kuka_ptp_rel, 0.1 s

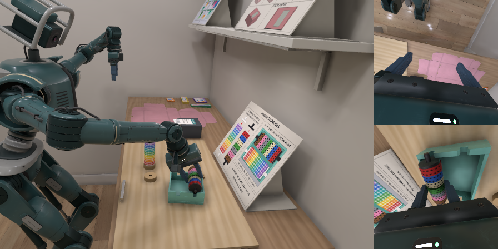R joints 96 54 -107 86 -93 50 129, 601 -304 76, 45 16 -88, -89 13 -43, 42. L joints 138 78 -99 123 -60 115 -129, 288 331 293, 0 0 -100, 0 100 0, 110. Torso joints 330. Base. Camera 414 -1104 581, 17 92 -36, 99 -16 7

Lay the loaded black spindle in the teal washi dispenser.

R: PTP_REL {A1 -0.05, A2 0.00, A3 -0.02, A4 0.05, A5 -0.07, A6 -0.05, A7 0.08}
R: GRIP(33.2)
